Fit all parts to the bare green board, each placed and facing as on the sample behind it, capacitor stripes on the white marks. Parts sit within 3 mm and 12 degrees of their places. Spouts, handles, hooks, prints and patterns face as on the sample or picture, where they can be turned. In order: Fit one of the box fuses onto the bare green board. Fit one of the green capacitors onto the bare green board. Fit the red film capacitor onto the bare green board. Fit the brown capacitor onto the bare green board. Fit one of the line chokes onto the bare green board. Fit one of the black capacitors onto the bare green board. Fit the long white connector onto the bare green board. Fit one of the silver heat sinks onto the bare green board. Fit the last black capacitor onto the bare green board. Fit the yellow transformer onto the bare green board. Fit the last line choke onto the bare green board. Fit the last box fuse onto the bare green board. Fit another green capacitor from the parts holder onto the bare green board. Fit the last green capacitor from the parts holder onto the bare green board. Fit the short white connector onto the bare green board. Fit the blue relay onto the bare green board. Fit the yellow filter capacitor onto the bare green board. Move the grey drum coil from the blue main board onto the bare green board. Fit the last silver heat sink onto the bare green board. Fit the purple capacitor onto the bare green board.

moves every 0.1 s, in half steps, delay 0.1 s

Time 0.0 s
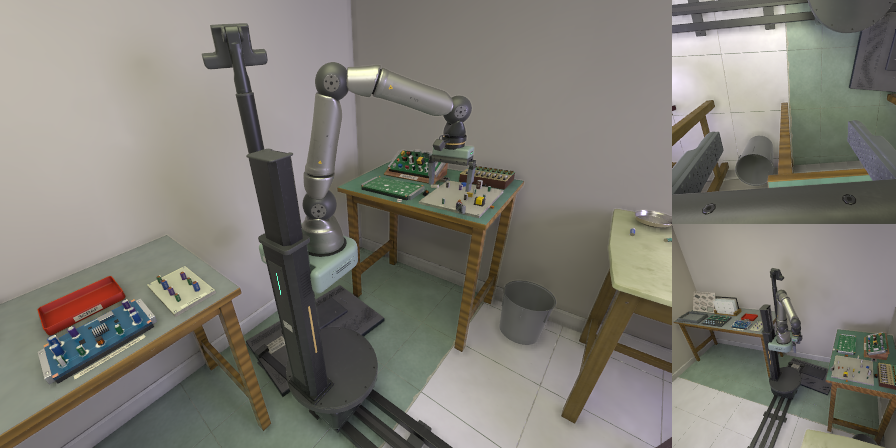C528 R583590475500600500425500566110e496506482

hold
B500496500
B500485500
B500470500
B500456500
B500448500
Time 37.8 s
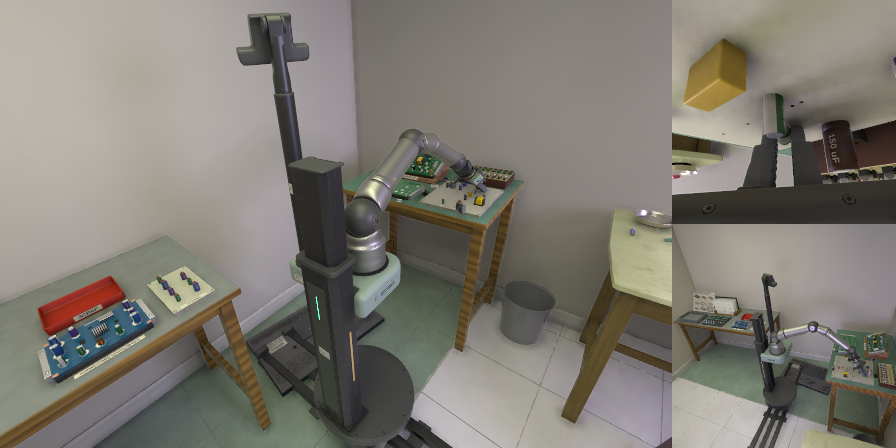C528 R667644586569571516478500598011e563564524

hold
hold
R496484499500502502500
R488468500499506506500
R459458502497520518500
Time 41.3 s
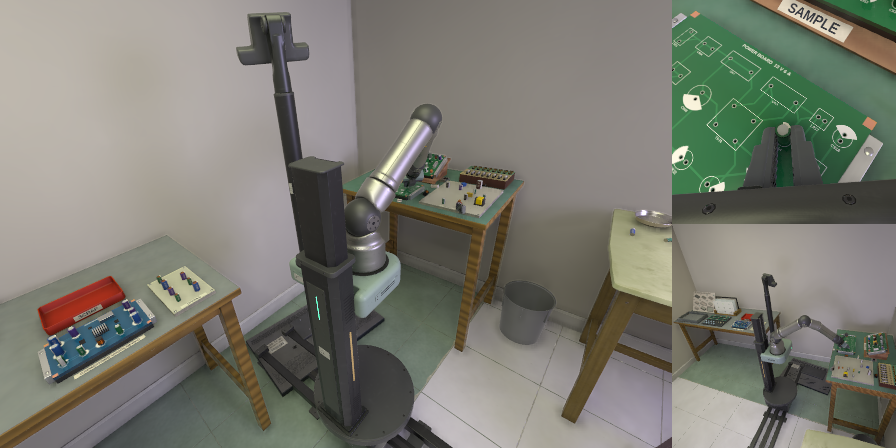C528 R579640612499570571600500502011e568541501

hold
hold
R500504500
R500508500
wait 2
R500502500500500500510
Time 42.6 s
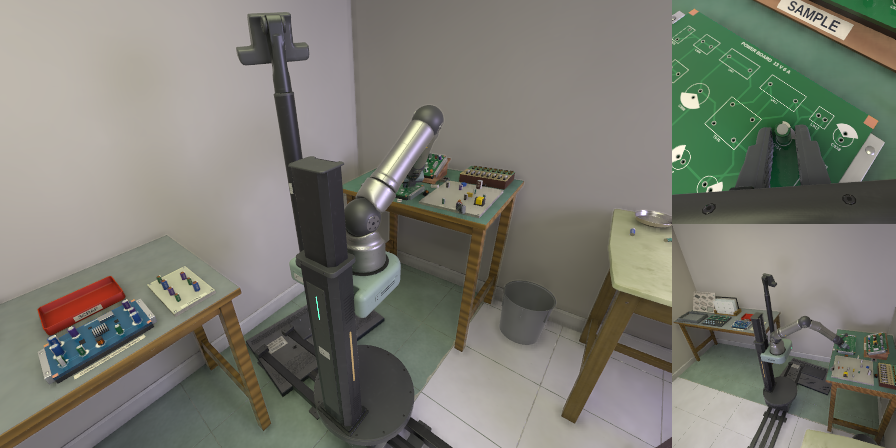C528 R579641612499570571600500502019e570542501

R500470498
R507460487496494501500
R521458474488488500500
R543470447478478498500
R562488421470468496500
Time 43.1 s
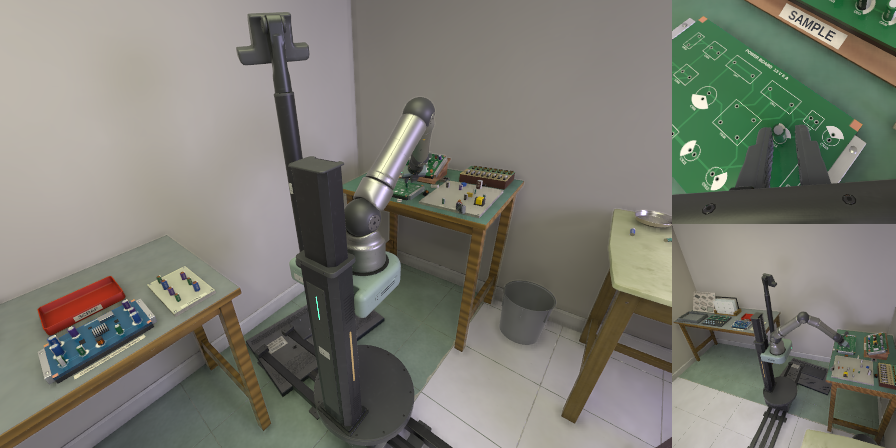C528 R581633609496573568600500506019e560534501

R576504405465462493500
R579510401462458488500
R579516399462458486500
R581518400464460485500e526520501
R581520400465458481500e525518499
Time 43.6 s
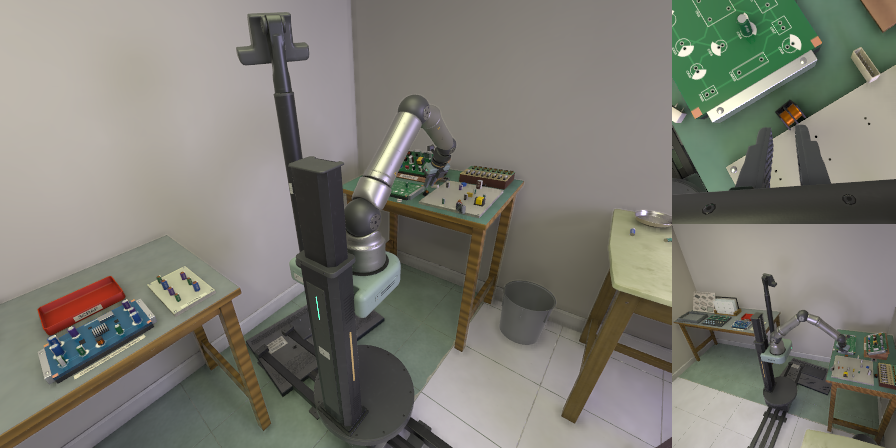C528 R601633583484592537591500541019e559534502

R579520401468458477500
R573520406470460476500
R568516415474464477500
R546512442483476484500
R525510468491488492500
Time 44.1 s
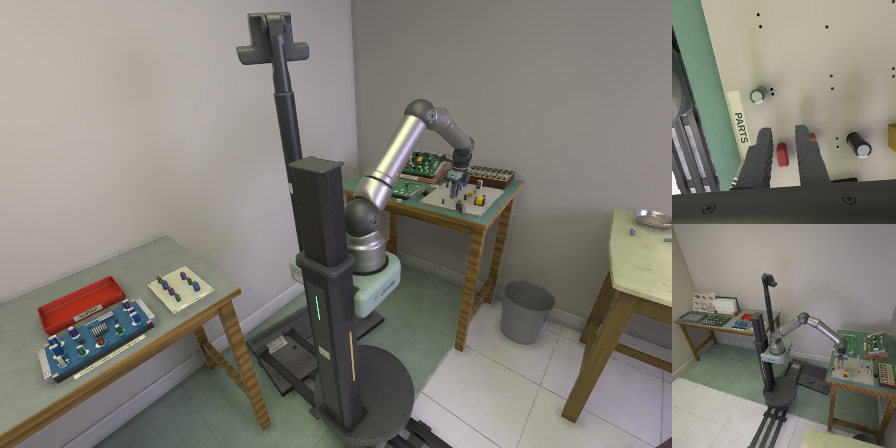C528 R622638557496600504570500572019e563537502

R511506488497494495500
hold
hold
R500516500
R500532500
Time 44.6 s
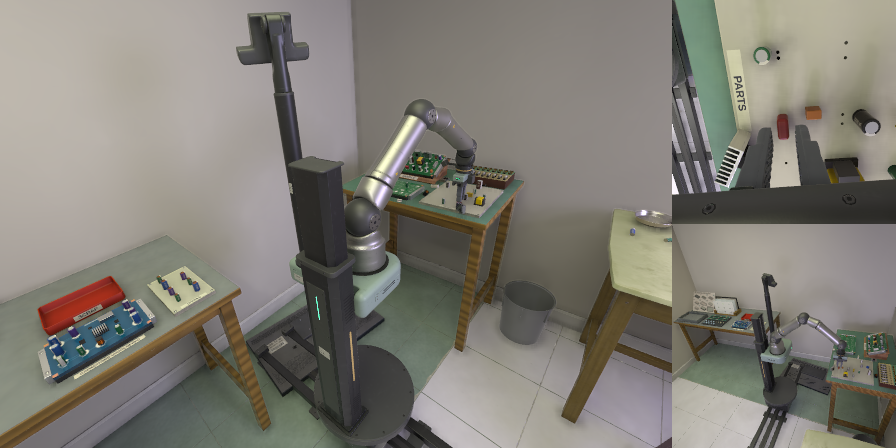C528 R625639553500600500565500576019e564537502

R500530500
R498518500
R498508500
hold
hold
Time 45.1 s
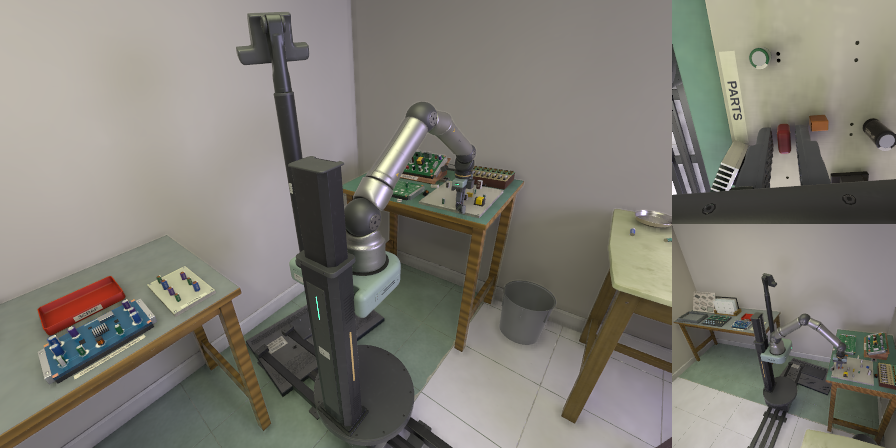C528 R625645552500600500565500576019e565540503

R500500500500502500481
hold
hold
hold
hold
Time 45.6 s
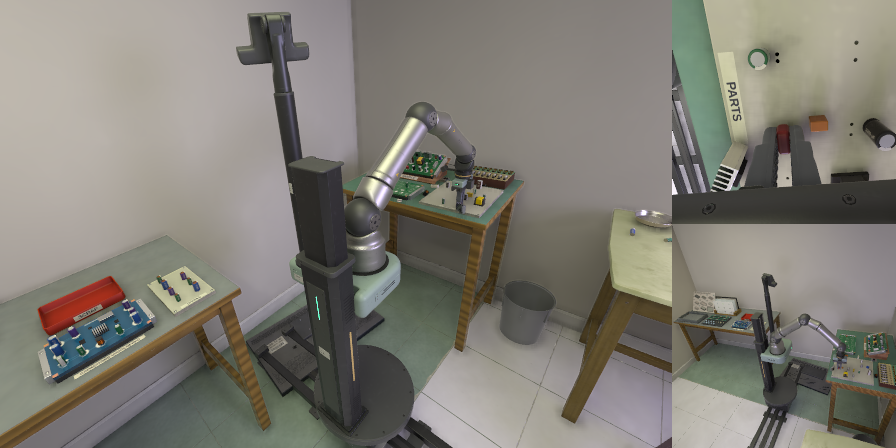C528 R625645552500600500566500575010e565540503

hold
R500486500
R498470502
R488456510
R473452523
R444462544
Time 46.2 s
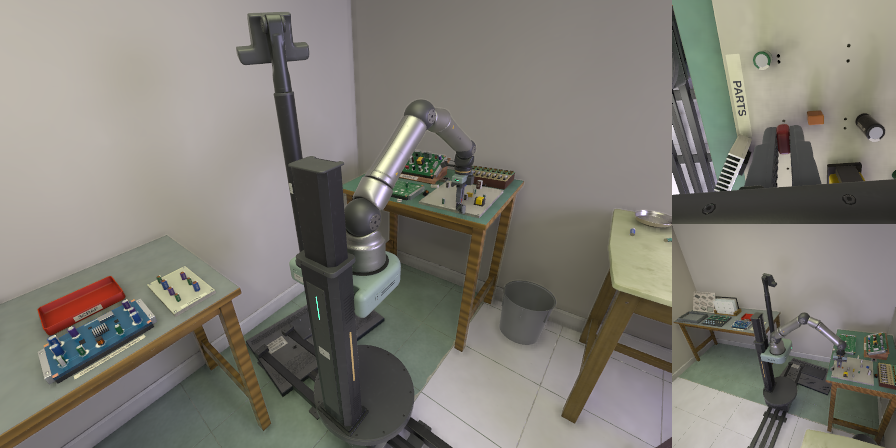C528 R624639553500600500566500575010e563537502

R420480564
R408494574
R406500575
R406506575
R404508575
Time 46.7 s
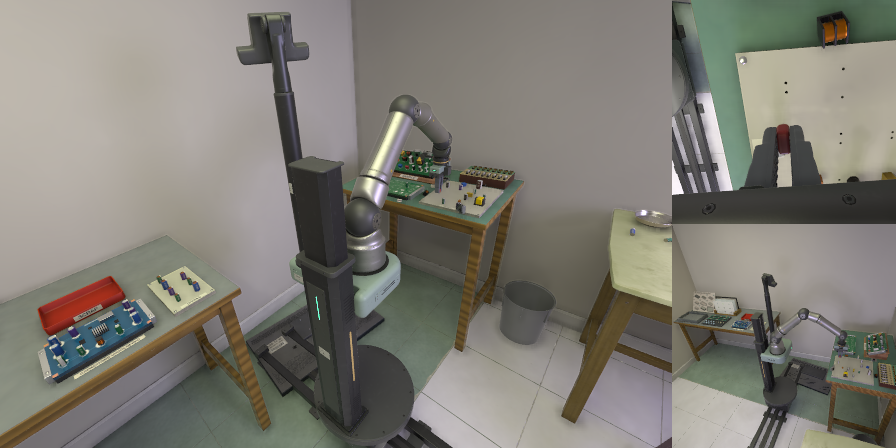C528 R603634570500600500566500575010e551534509

R406508575
R405508577e465518534
R405510577
R406510575
R403510577
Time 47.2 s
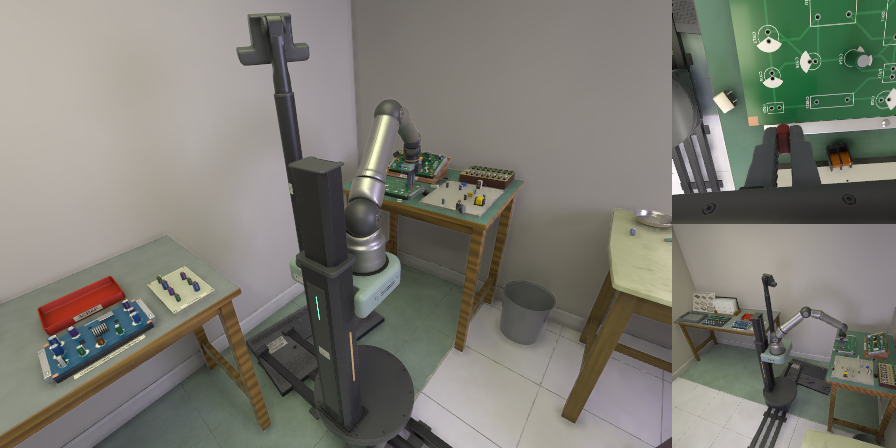C528 R576636592500600500566500575010e540538519

R406510575
R411508570
R419506561500502500500
R444504544
R471504523502500500500
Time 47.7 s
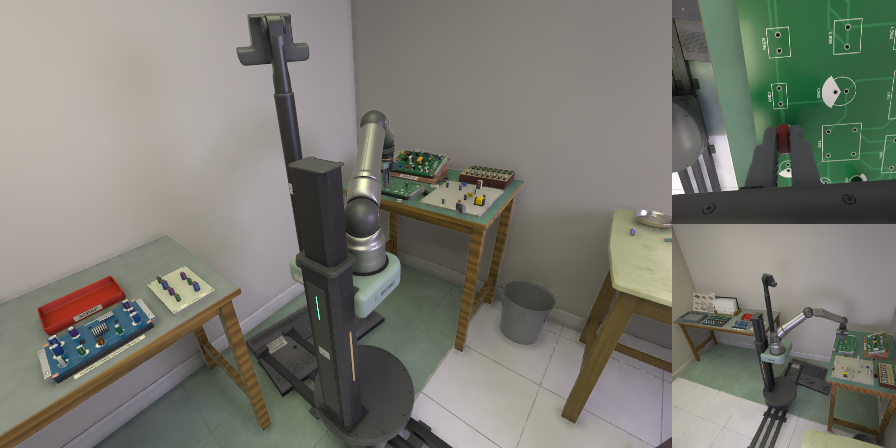C528 R551638612500600499566500575010e528548530

R490502508
hold
hold
hold
hold
R502506500
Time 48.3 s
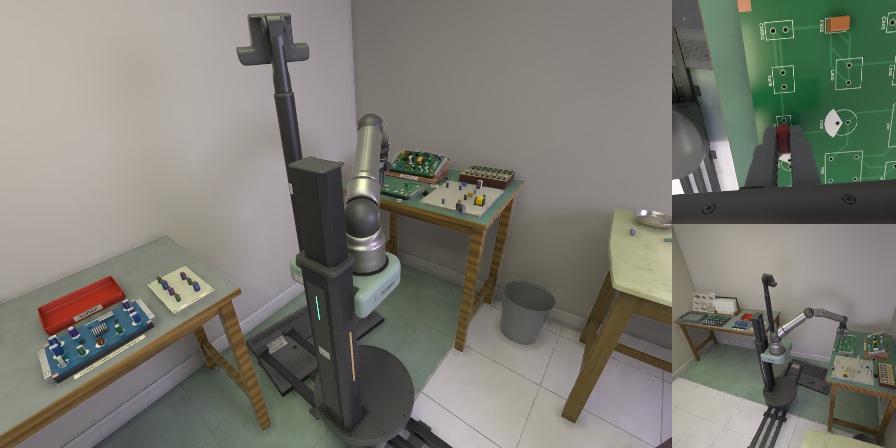C528 R547639615500600500566500575010e527549532

R502510500
R500512500
R500512500
R500512500
R500510500
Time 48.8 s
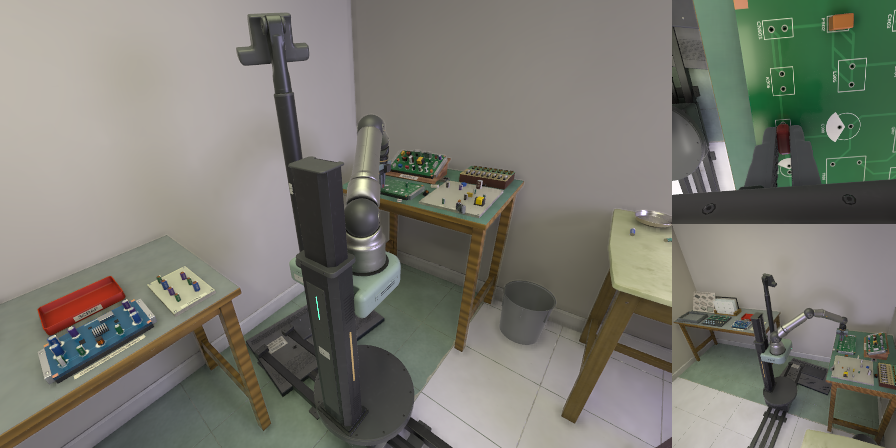C528 R547642615500600500566500575010e527550533

hold
R500502500
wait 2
R500502500498500500510
R500502500498500500507
hold
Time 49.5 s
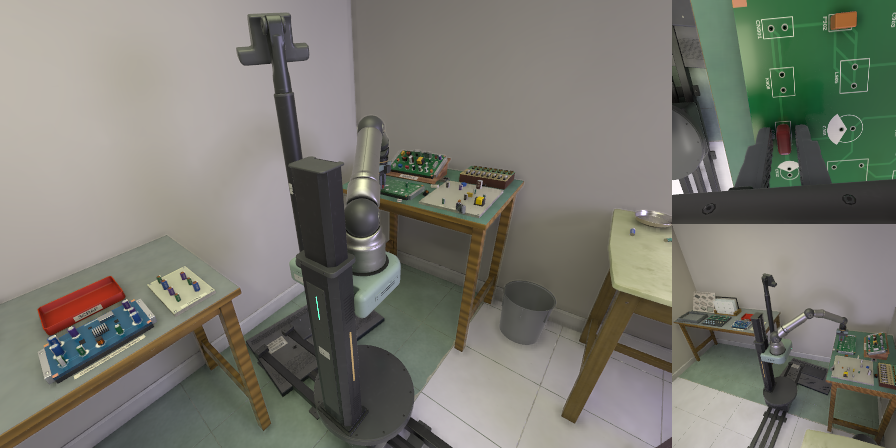C528 R547643615500600499566500575020e527551533

hold
hold
hold
R500484500
R502466500
R510454500500496500500
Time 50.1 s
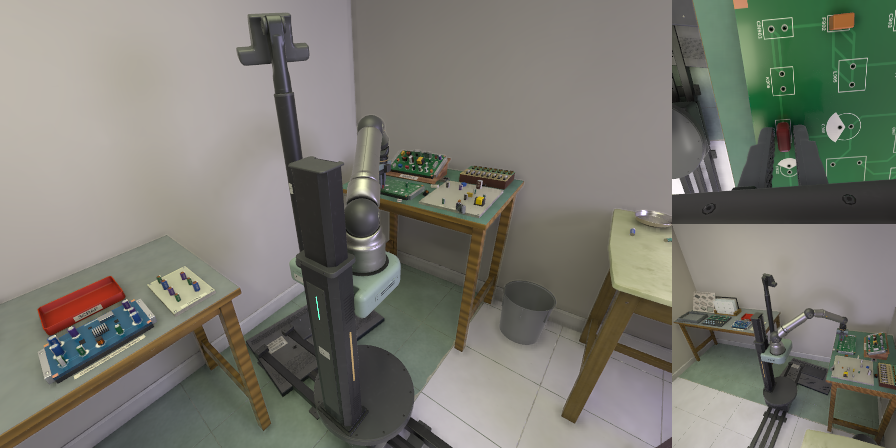C528 R547640615500600500566500575017e527551533

R525454497496486497500
R561466492494468491500
R596484486491450484500
R620498483490440480500
R625500484491436476518
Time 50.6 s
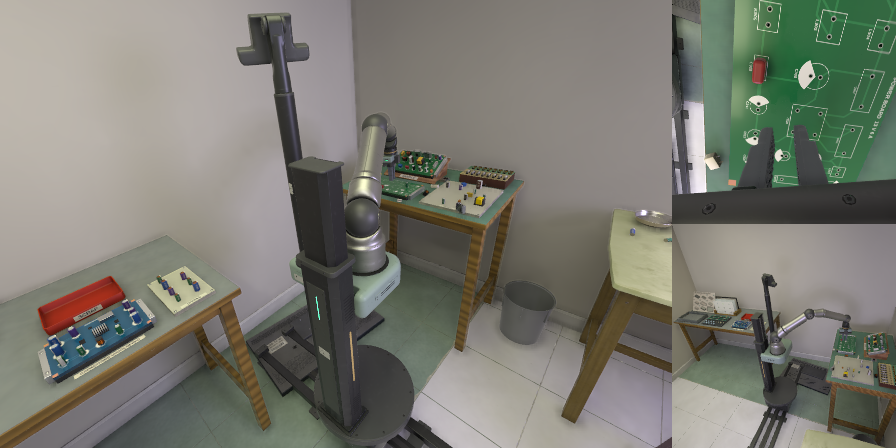C528 R564632613510599496541500591017e531550531

R628500482495434475500
R628500482499434475500
R630500483501434476500
R630500483505434474500e554476462
R628498482509434475500e563474451
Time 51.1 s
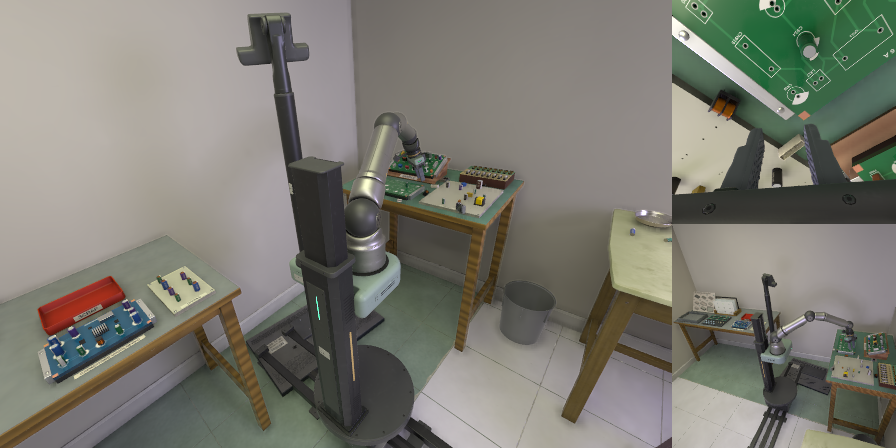C528 R600632608533594507479500598035e542549527

R628498482511434478500
R627502484512434478500
R628502482516432481500
R626502482520432483500
R627500484521434486500
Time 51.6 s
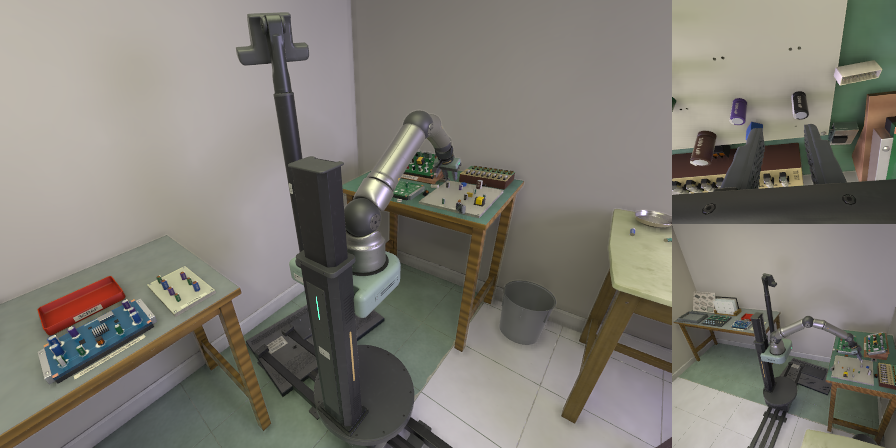C528 R635632603536583542424500565035e565547511

R623496485522438490500
R613496485522444492500
R582498486517460495500
R547500491513476498500
R519500498506488499500
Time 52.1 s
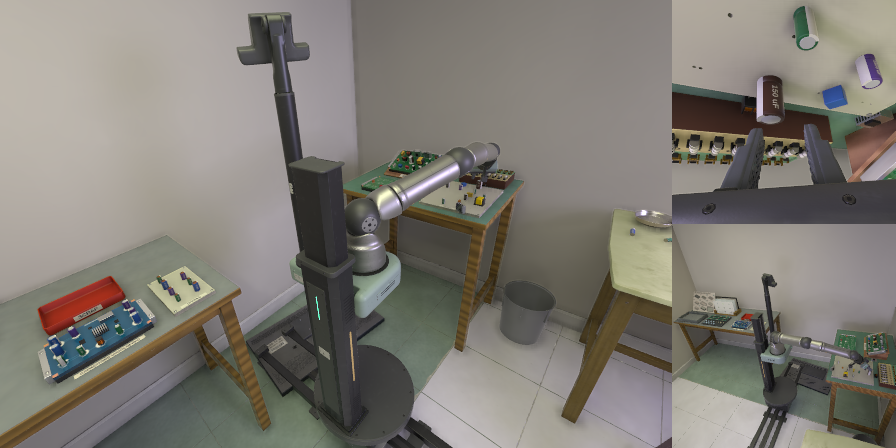C528 R663632599515572568402500522035e594575492

hold
R500500502
hold
R500502500
R498510500
R500520500
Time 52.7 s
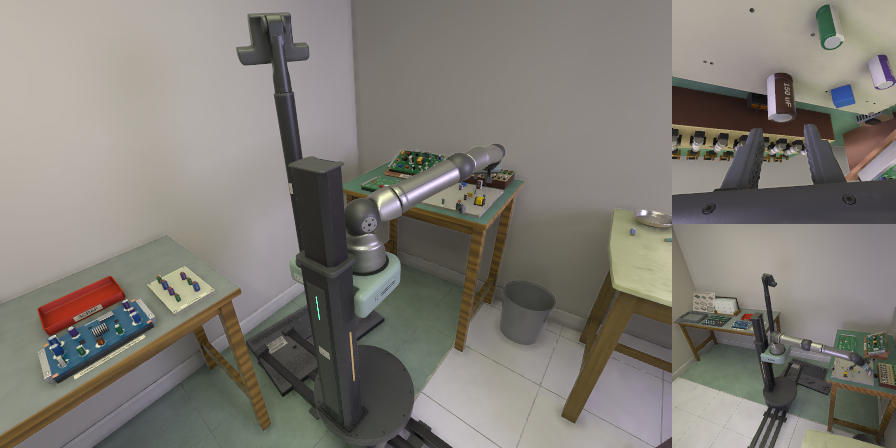C528 R665632598513570570402500518035e595580492

R500524500
R500524500
R500520500
R500516500
R500508500
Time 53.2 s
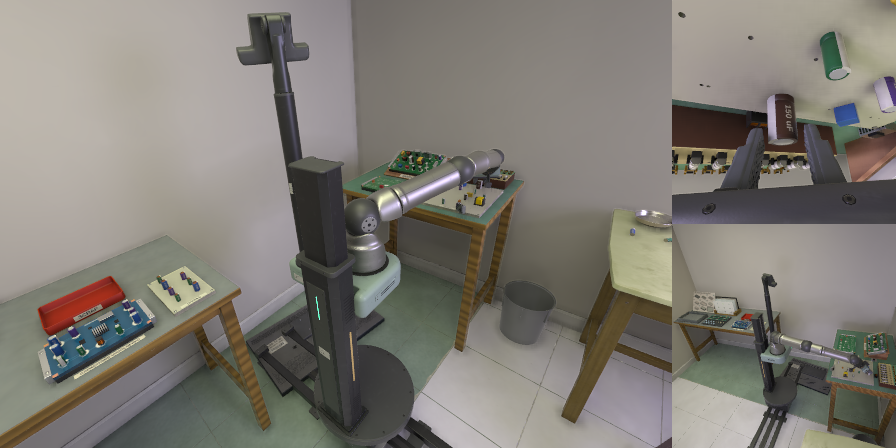C528 R665638598513571570402500518035e596583492

R500504500
hold
R500500500500500502465
hold
hold
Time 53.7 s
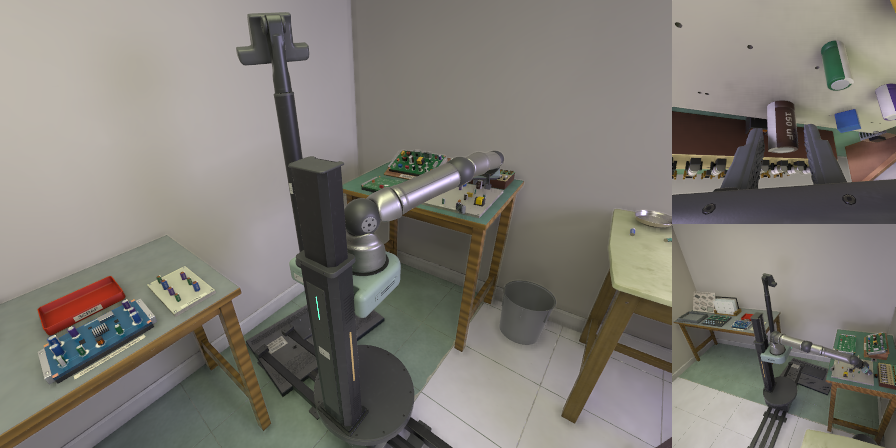C528 R665639598513571570402500518033e596584493

hold
hold
R498496500
R498492500
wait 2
R500490500
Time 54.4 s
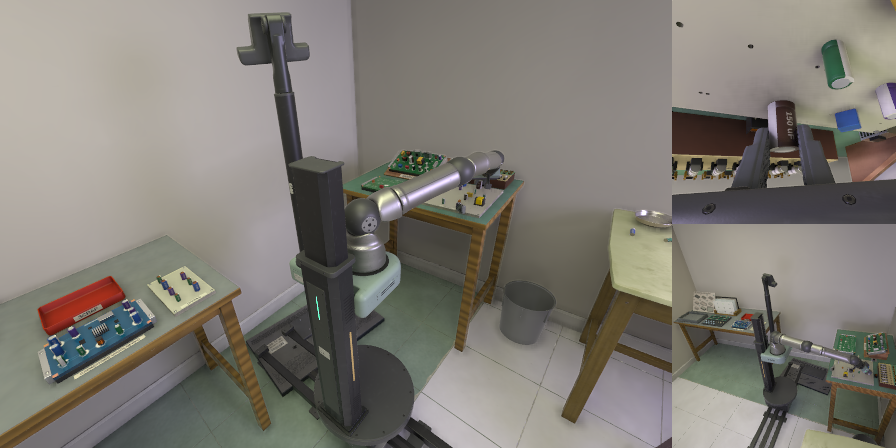C528 R665639598513571569402500519023e596584493

hold
R498488500
R498486500
R498484500
hold
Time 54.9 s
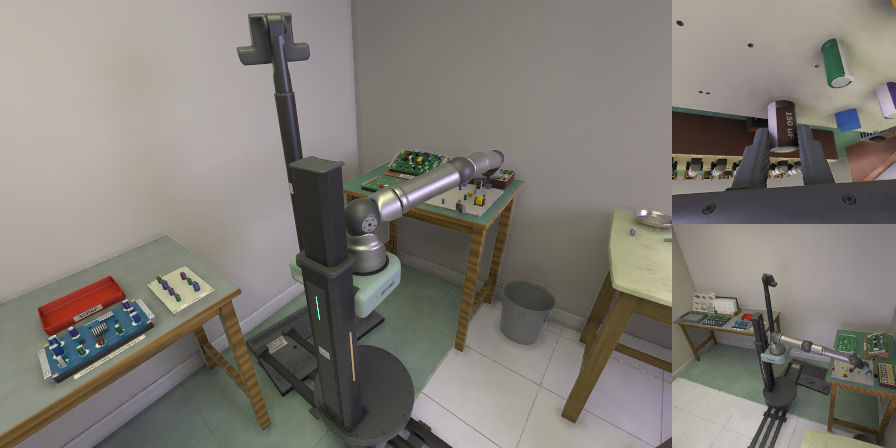C528 R665639598513571569402500519023e596584493

R500484500
hold
hold
hold
R500488500
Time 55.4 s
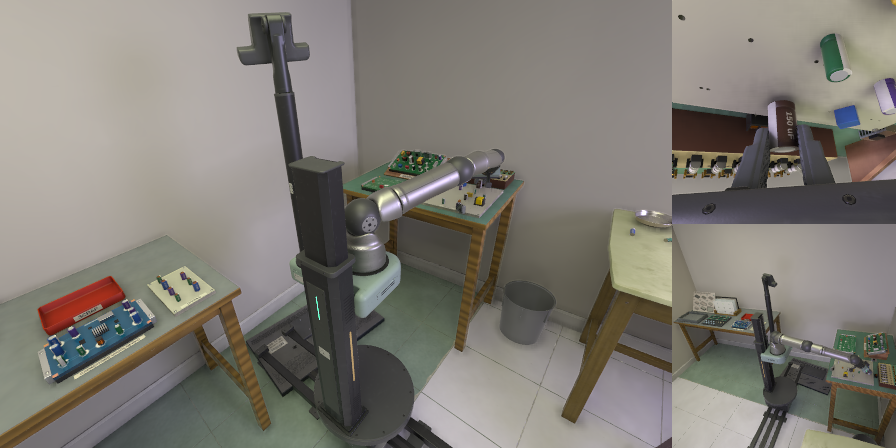C528 R665638598512572569402499518023e595583493

R500486500
R498490498
R498504498500500500500
R498500500
R500498500
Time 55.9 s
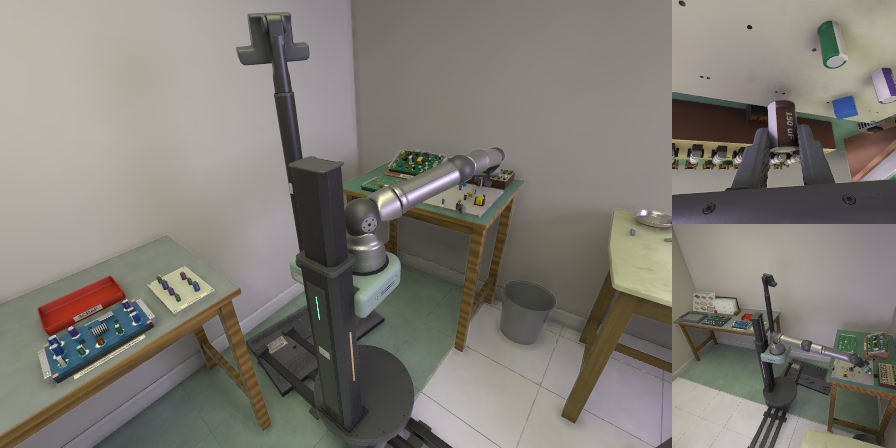C528 R665635599513570570402500519023e596582492

R500500500
hold
hold
hold
R489486502500504500500
R474472507500510500500
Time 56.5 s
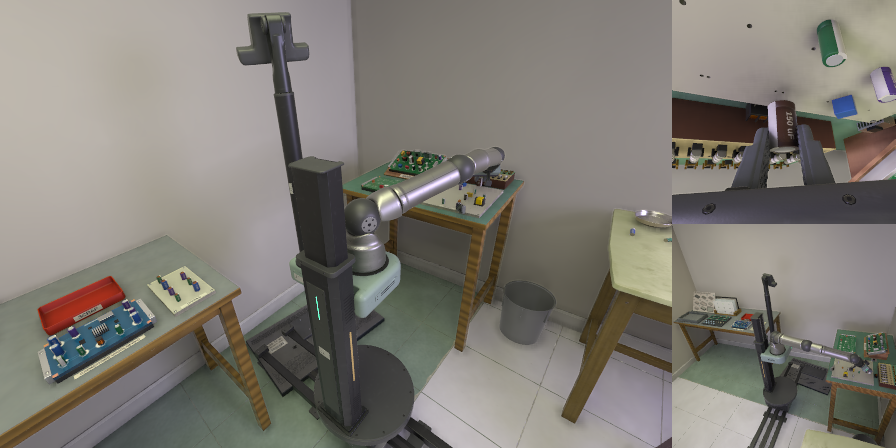C528 R665635599513570570402500519023e595582492

R446470514500522500500
R418478521500534500500
R402486523498540500500
R398496523498542500500e386386573
R402502522500542500500e369412588
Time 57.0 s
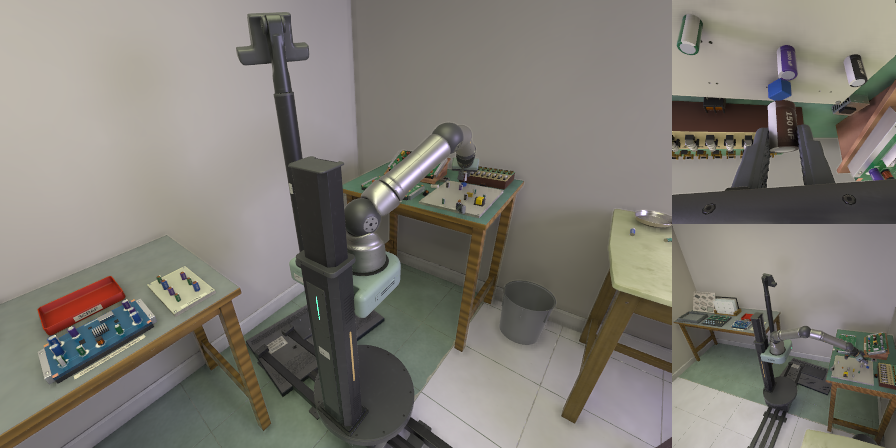C528 R645629604532570563411500545023e584556494

R410500521500538500500e362440591
R416498522500536500500e358462588
R414498522500538500500e357482584
R410498523498540500500e363498573
R406502524498540500500e372512562
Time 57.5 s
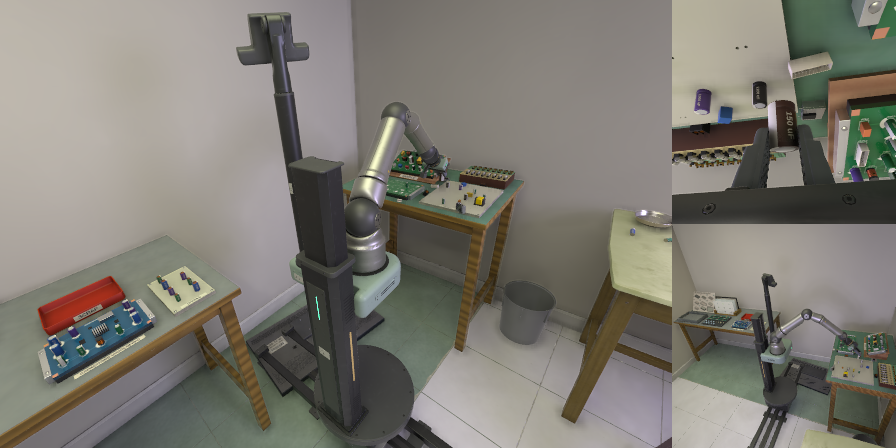C528 R620628609553570548433499574023e547540517

R395506528500544500500e375524557
R384508530498548498500e382538552
R380510531498550498500
R378512531498550500500
R378512531498550500500
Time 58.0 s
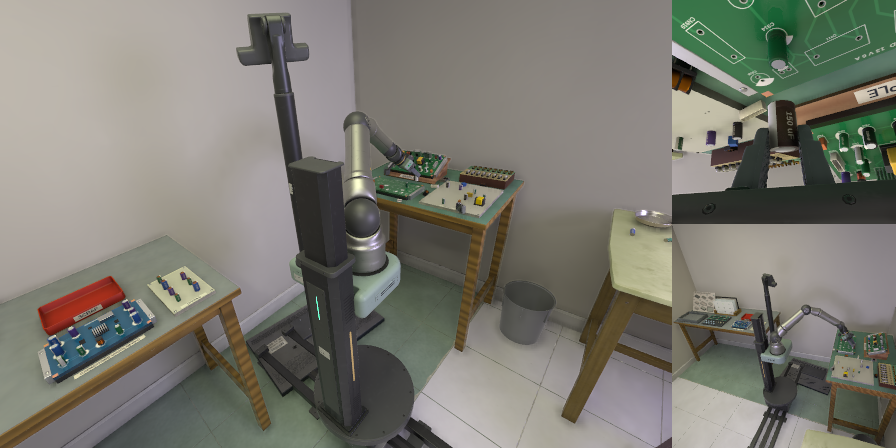C528 R590629617569570521471500596023e514547532

R382512532500550500500
R388512529500546500500
R404512524498540500500
R436508514498526500500
R468506506500514500500
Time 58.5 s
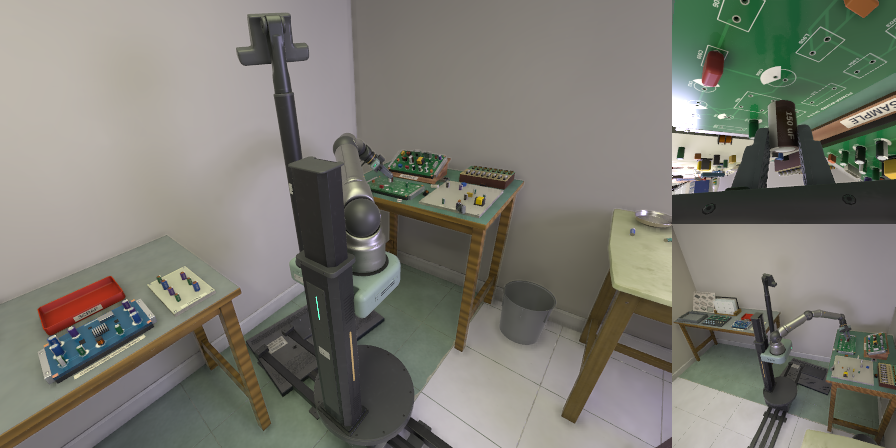C528 R560632625571569491513500599023e503570543

R489500502500506500500
hold
hold
R500500498
hold
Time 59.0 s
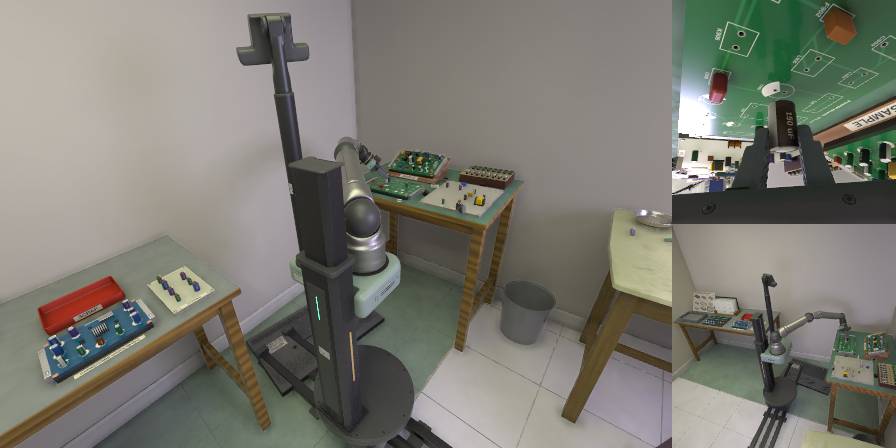C528 R557632625571569488517500599023e503576545

hold
R502504500
R502508500
R500510500
R500510500
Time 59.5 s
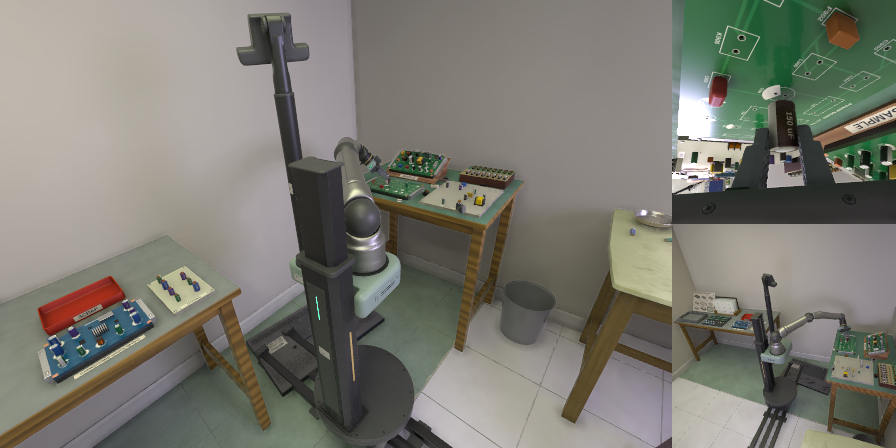C528 R558634625571569488517500599023e503576545

R500510500
R500508500
hold
hold
hold
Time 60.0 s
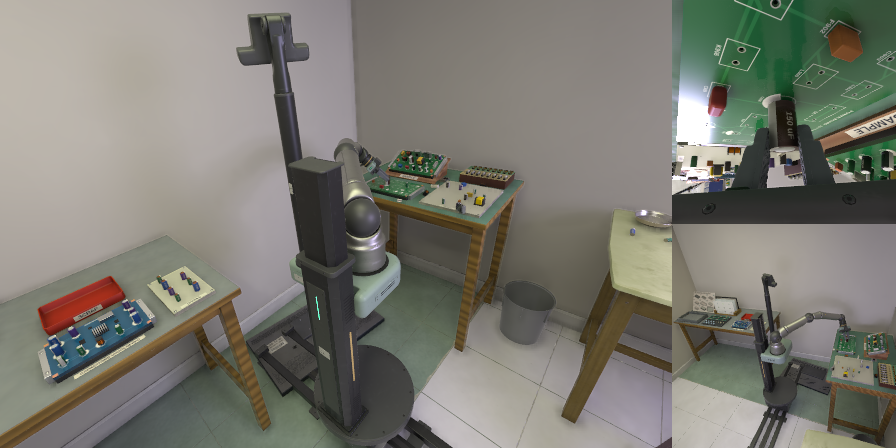C528 R557635625571569488517500599023e503577545

R500504500
R500508500
hold
hold
R500502500500500500510
R500502500500500500508
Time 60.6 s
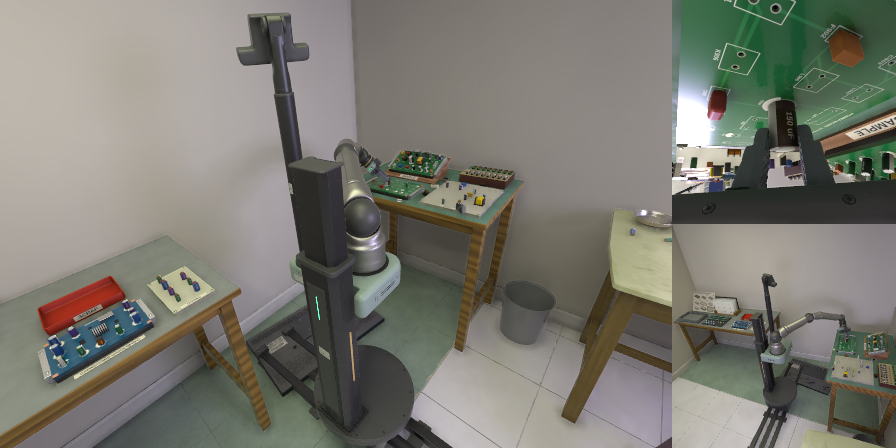C528 R557636625571569488517500599023e503577545

hold
hold
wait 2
R500484500
R500468498
R503456496502502502500
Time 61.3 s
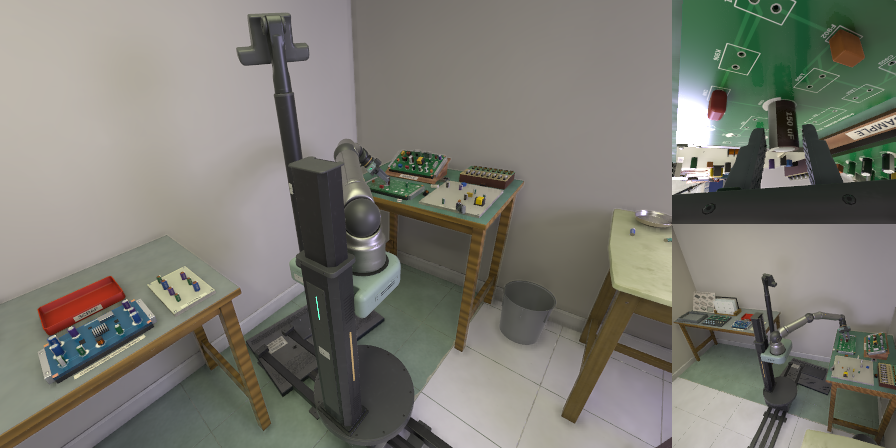C528 R557635625571569488517500599031e503577545

R509454494501506504500
R531466480503520515500
R554484462507536526500
R577494448513550535500
R585500443519556540497
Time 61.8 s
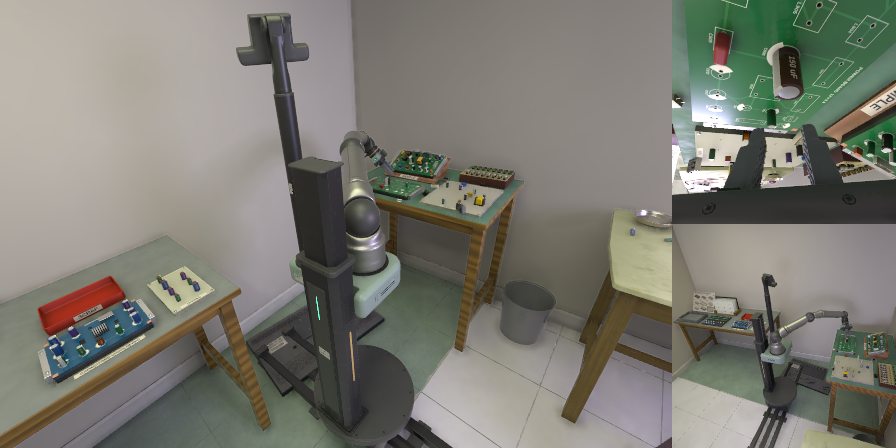C528 R564626620560577480532500595031e512572544

R592500445525558540500
R596500448530560536500
R601504453532560533500
R604510459535560529500
R610514469540560524500
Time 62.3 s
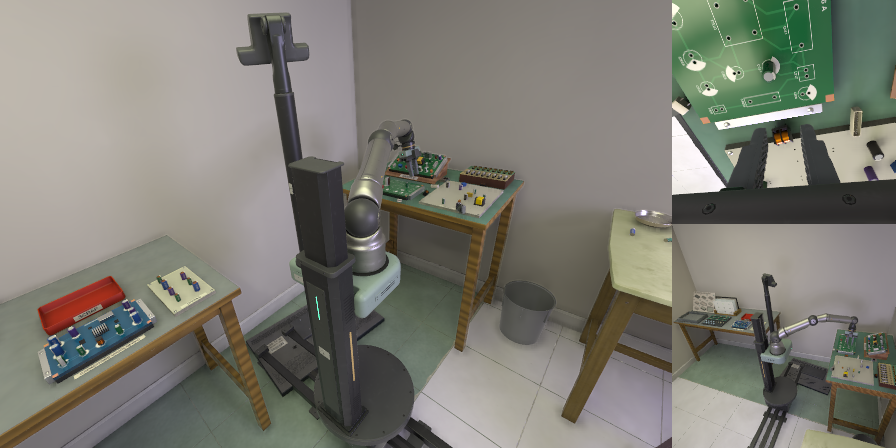C528 R590626606516597481578500562028e540565536

R612516477543558519500
R617522486544558513500
R624524492545560509500
R631526499546560503500
R633526506547558497500
